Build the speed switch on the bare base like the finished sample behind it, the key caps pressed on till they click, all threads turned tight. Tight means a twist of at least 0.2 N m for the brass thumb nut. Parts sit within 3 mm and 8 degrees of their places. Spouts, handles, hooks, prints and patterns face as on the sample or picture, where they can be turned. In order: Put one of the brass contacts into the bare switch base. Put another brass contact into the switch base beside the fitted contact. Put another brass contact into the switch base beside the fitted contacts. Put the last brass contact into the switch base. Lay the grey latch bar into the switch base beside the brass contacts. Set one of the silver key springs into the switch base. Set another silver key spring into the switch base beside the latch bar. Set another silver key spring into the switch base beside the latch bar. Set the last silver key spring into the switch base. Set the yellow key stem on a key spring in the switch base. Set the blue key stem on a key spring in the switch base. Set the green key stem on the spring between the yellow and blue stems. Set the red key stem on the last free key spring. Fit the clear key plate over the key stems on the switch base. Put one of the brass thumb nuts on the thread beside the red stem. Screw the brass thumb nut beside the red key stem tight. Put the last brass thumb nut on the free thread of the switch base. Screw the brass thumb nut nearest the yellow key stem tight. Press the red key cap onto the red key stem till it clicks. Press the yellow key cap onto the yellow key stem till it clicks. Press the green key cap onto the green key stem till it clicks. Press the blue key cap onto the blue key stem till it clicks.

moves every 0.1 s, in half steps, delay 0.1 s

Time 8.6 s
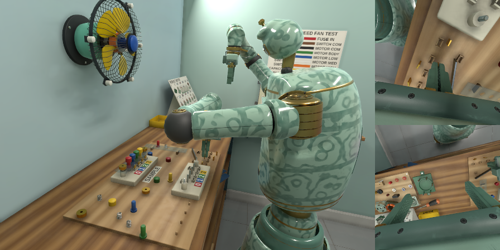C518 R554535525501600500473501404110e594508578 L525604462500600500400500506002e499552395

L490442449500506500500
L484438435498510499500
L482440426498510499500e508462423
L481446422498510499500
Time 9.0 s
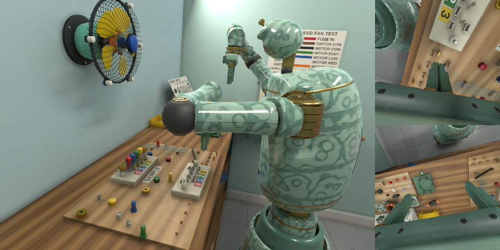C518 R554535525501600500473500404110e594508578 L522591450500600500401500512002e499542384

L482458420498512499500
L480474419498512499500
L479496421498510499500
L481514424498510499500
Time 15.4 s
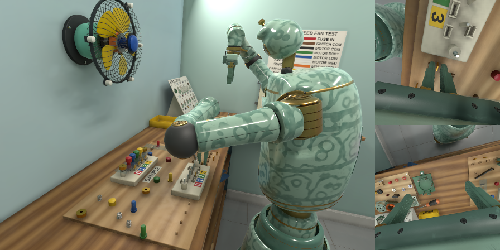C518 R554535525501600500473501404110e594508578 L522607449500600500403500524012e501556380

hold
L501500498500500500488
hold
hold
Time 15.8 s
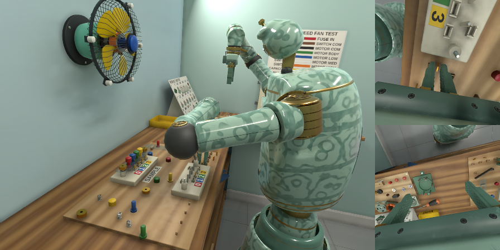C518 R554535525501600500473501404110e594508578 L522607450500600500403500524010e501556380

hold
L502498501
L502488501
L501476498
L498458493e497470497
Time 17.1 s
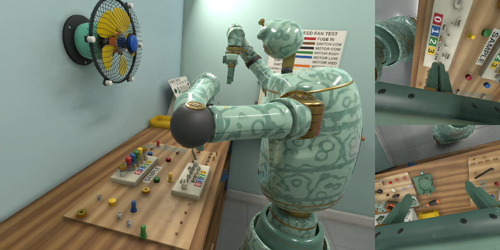C518 R554535525501600500473500404110e594508578 L516584428500600501403500526002e507539356

L484540433
L488550455
L494552477
L498540491
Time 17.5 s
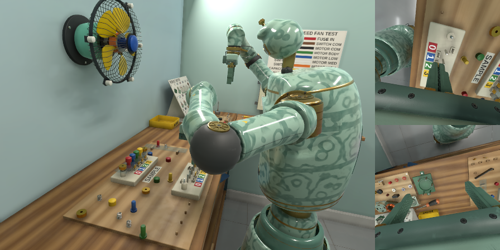C518 R554535525501600500473500404110e594508578 L513591414500600500404500527002e516545342

L499524498
L500512500
L500506500
hold
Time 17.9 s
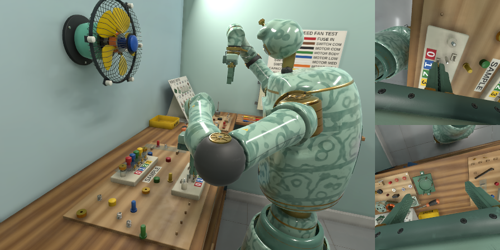C518 R554535525501600500473501404110e594508578 L512598412500600500404500527002e518549341

hold
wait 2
L502502499
L502506499
L501510498
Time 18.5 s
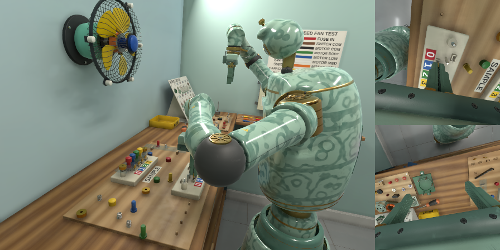C518 R554535525501600500473501404110e594508578 L512598412500600500404500527002e518549341

L500510500
L500514500
L502516501
L502518499
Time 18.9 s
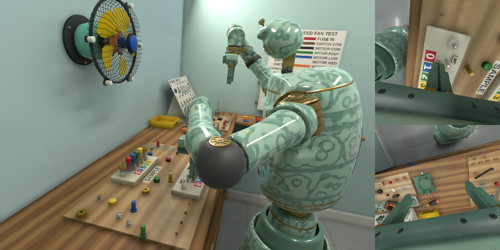C518 R554535525501600500473501404110e594508578 L512601412500600500404500527002e518551340

L501520498
L501518498
L501522498
hold
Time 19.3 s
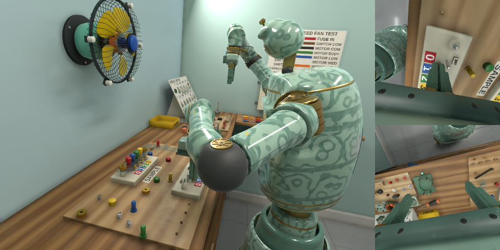C518 R555534525500600500473500404110e594508578 L512602412499600500404499527002e519552340

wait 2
L502510499
L502502499501500498510
L502500499
hold
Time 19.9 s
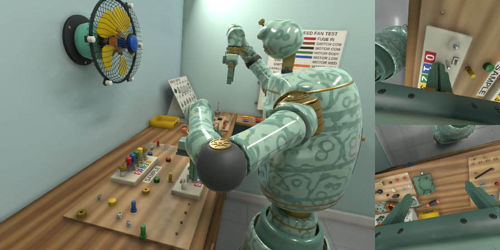C518 R554535525501600500473501404110e594508578 L512602412500600500404500527007e519552340

hold
L500496500
L500484500
L500470500
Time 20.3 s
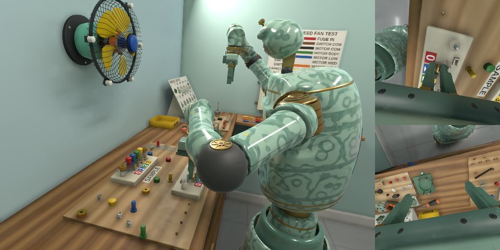C518 R554534525501600500473501404110e594508578 L512602412500600500404500527012e519552340

L501456502
L505448510
L514462529498502499500
L523482550498506499500
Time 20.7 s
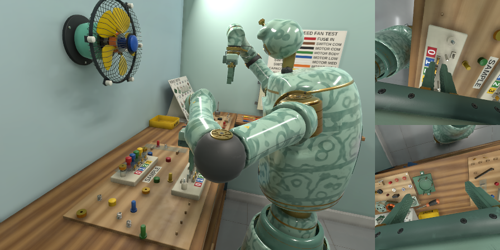C518 R554534525501600500473501404110e594508578 L513593413500600500404500527012e517546341

L531494572500508500500
L539498586500510500500
L543498594500510500500e447500610
L545500596502510499500
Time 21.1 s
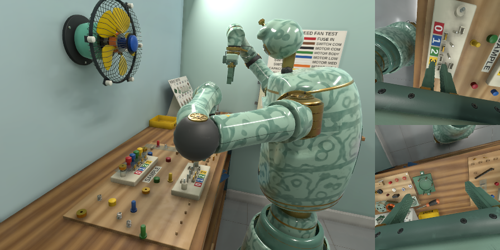C518 R554535525501600501473501404110e594508578 L519591428500600499405500533012e506544358

L545506596502510499500
L543512596502510501500
L542524593502510501500e492524612
L538534584502508499500e502538599
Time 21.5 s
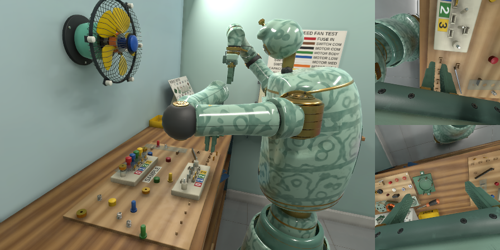C518 R554535525501600501473501404110e594508578 L529592449500600499408500540012e499544384

L528532562502506499500
L518522539502504501500
L510512517502502501500
L503506505
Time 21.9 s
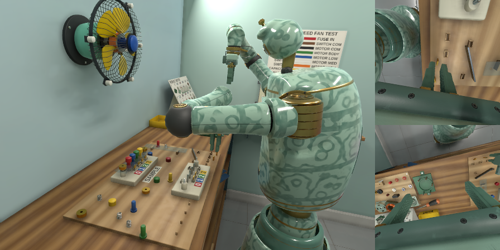C518 R554535525501600500473501404110e594508578 L535599463500600499410500544012e499549401

L500504500
hold
hold
hold
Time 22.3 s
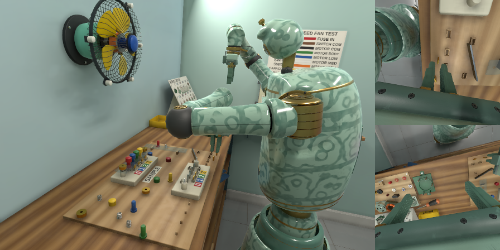C518 R554535525501600500473501404110e594508578 L535600464500600500410500544012e500550401

L498510499
L499520498
L499522498
L500520500
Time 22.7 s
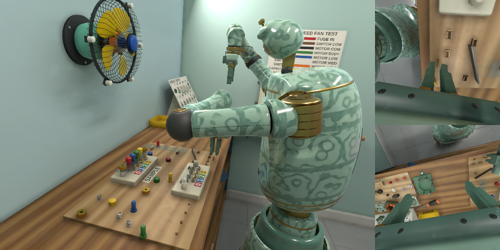C518 R554535525501600500473501404110e594508578 L535603464500600500410500544012e500552401

L500516500
L500512500
L501510498
L501506498
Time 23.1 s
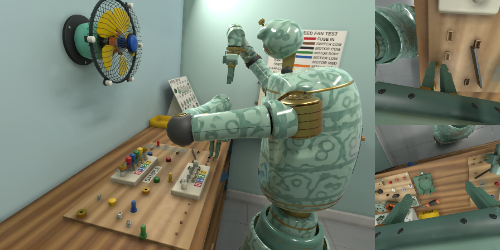C518 R554535525501600500473501404110e594508578 L535606464500600500410500544012e500556400

L502502501
L502500501
hold
L500498500500500500488
hold
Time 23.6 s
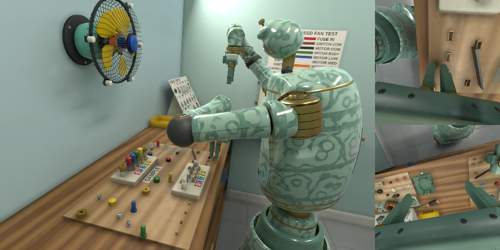C518 R554535525501600500473501404110e594508578 L535607464500600500410500544012e501556400

hold
hold
L501498498
L501486498e500494500
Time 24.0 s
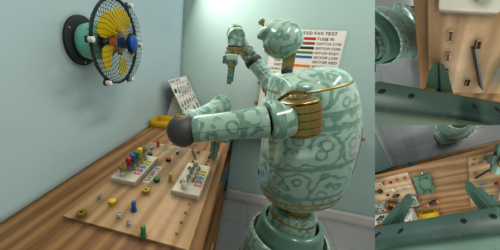C518 R554535525501600500473501404110e594508578 L535607464500600500410500544002e501556400

L501470498e496482501
L496456486500498500500e493464490
L486452469500496500500e491458468
L473466442500492500500e492472433
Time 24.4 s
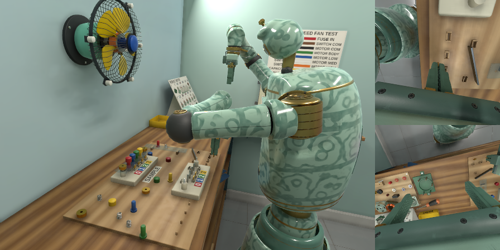C518 R554535525501600500473500404110e594508578 L534601463500600500410500544002e500552399

L461486420498488499500e499490404
L454496407498488499500
L453500403500486500500
L455502406500486500500
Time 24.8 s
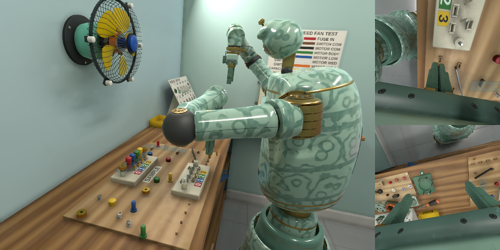C518 R554535525501600500473500404110e594508578 L526596447500600500407500537002e500548379

L457506412498488499500
L467506434498490501500
L481506459498494501500
L491506481
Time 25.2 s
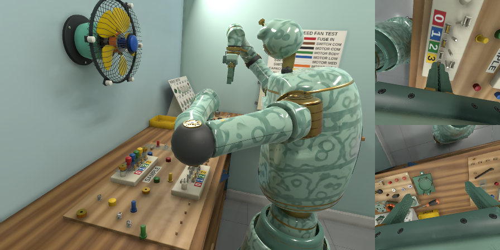C518 R554535525501600500473500404110e594508578 L517597428500600501404500528002e507549357

Le504512493
L501502498
hold
hold
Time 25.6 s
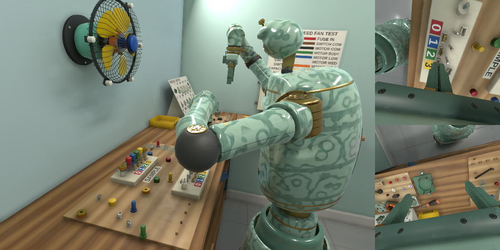C518 R554535525501600500473500404110e594508578 L516598426500600500404500527002e509550354

hold
L499502502
L498506501
L498508501
L500510500500498500500
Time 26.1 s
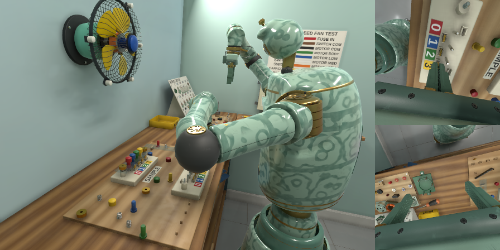C518 R554535525501600500473501404110e594508578 L516599426500600500404500527002e509551354

L502514501
L500518500
L500522500
L500520500
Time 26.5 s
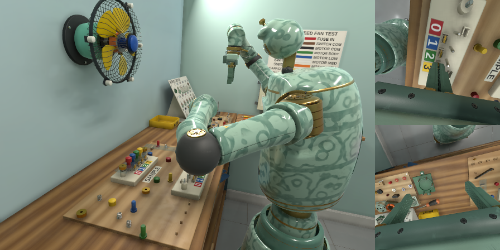C518 R554534525501600500473501404110e594508578 L516602426500600500404500526002e509553354

L500520500
L500524500
hold
hold
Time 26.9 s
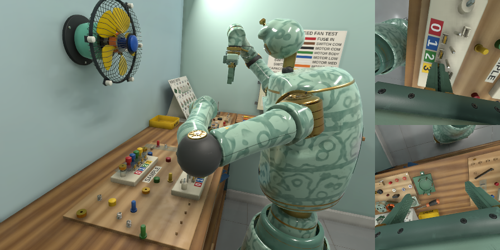C518 R554535525500600500473500404110e594508578 L516602426500600500404500526002e509553354

hold
L500510500
L500502500500500500510
L500500500
L502498501
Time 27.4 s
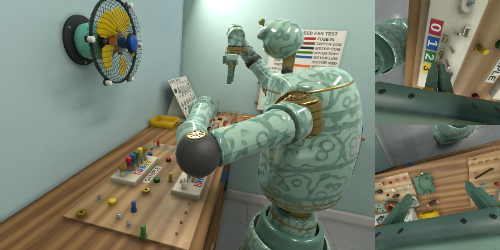C518 R554535525501600500473501404110e594508578 L516603426500600500404500526012e509553354

hold
L500496500
L500484500
L502470501
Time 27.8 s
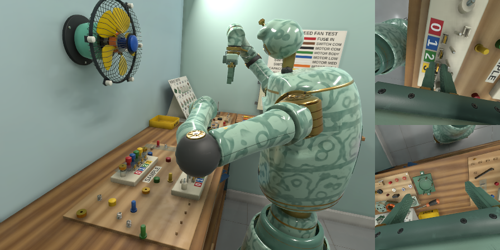C518 R554534525501600500473501404110e594508578 L516602426500600500404500526012e509553354

L501456502
L504448507
L513462527501494498500
L525482549501488498500
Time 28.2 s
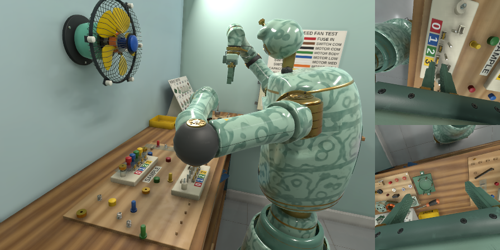C518 R554534525501600500473501404110e594508578 L516593427500600500404500526012e507546356

L536492571500484500500
L542498585500480500500e467486605
L544500592500478500500e473490613
L545500594502478501500e483488616
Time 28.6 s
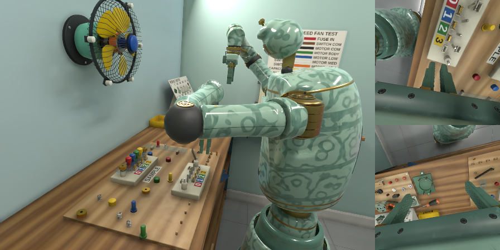C518 R554534525501600500473501404110e594508578 L523591442500600499401500514012e500541373

L545506594502478499500e494490615
L545512594502478499500e503498611
L545524590502480501500e511510605
L540534583502482499500
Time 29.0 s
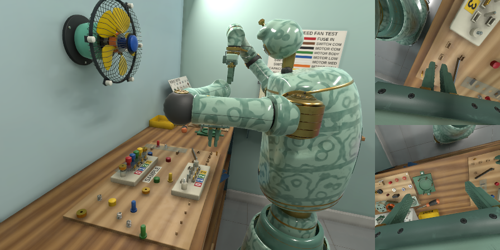C518 R554535525501600500473501404110e594508578 L533592462500600499400500497012e499539399

L530532561502486499500
L518522539502490501500
L509512519
L503506505
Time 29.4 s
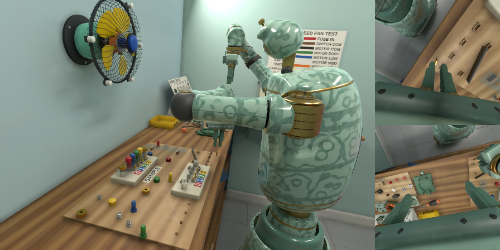C518 R554535525501600500473501404110e594508578 L540599476500600499401500486012e502542415

hold
hold
hold
L501510496
